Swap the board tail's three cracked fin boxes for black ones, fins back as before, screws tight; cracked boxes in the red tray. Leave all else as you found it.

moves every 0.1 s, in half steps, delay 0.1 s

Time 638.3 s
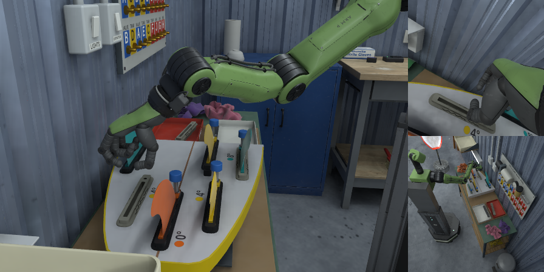C522 R466582405494600498401495512012t517528607i517566608m506544574r490540566e547546454

R509554513504496498500
R502546504498500499500
R502538501
R500520500497500501500
hold
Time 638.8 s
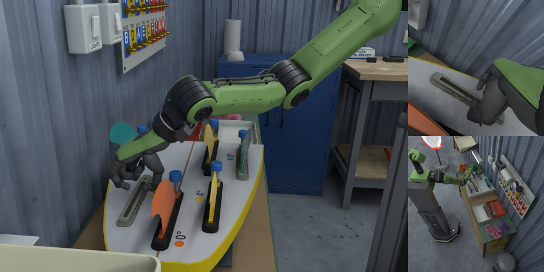C522 R468595408497600501400497509012t517528607i517566608m506544574r490540566e550550456

hold
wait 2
R500508500
R501514498498500499500
R503518499
R500516500497500501500
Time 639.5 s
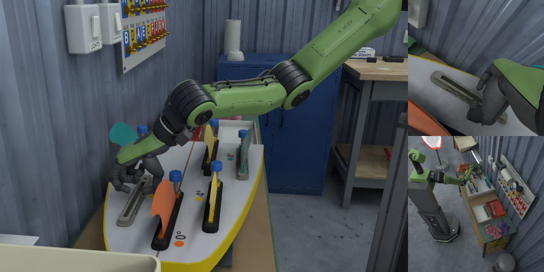C522 R468597408497600500400497509012t517528607i517566608m506544574r490540566e550550456

R500512500
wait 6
R501500498
hold
hold
hold
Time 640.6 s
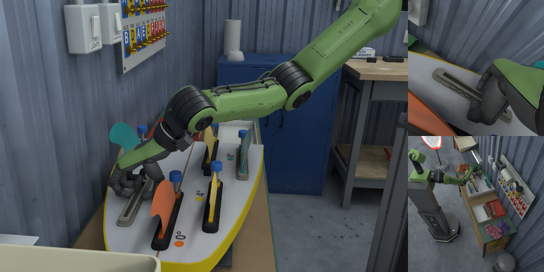C522 R468599407496600499400497509012t517528607i517566608m506544574r490540566e551551456

Rt500505500i500495500
hold
Ri501495500
Rt500500499i500499499
Rt501501498i501496498m500500499r500500499
Rt501504497i501493496m501500497r500500497
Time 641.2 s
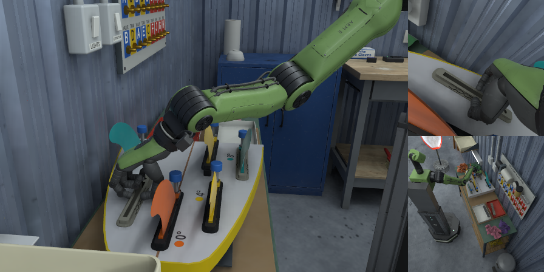C522 R468599407496600499400497509006t517532607i518563608m506543574r490540566e551551456

Rt501507496i502491496
Ri501492496m500500497r500500497
Rt500509497i501491496m500500497r500500497
Rm500500497r500500497
Rm500500497r500500497
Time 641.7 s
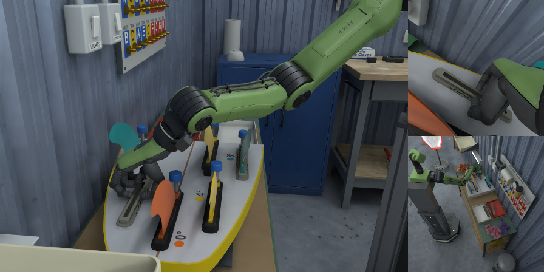C522 R468599407496600499400497509005t518532606i518561608m506543569r490540561e551551456

Rm500500497r500501497
hold
R500496500i502490495m500500497r500501498
R500490500
R501484498m500501498r500501498
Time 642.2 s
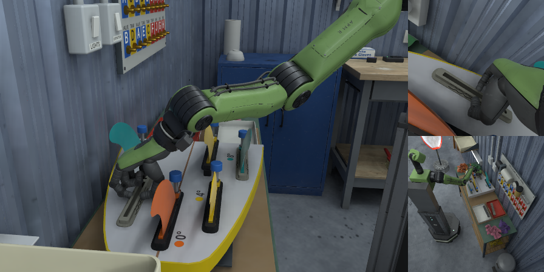C522 R468599407496600499400497509005t518532606i518561608m506544565r490542558e551551456

R501484498503500499500
R500484500
R500484500
R500476500502500501500
R500464500503500499500
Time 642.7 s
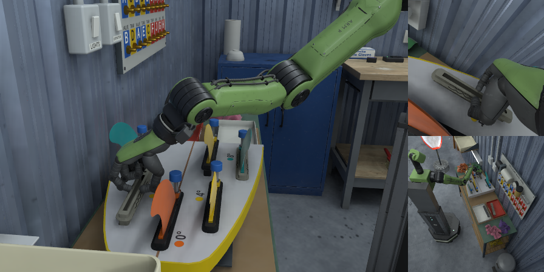C522 R468594407496600500400496509005t518532606i518561608m506544563r490543556e550550456

R504448493503500499500
R508428484500502500500
R515416474
R523410465496500500500
R534414458496498500500
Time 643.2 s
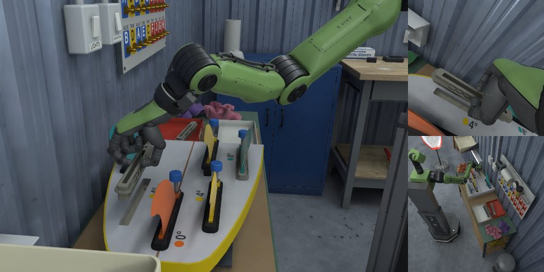C522 R471575402496600500401496510005t518532606i518561608m506544563r490543556e547546453

R544420454496494500500
R556434450496486500500
R569452449498480499500
R571472453501478498500
R562490459502478497500
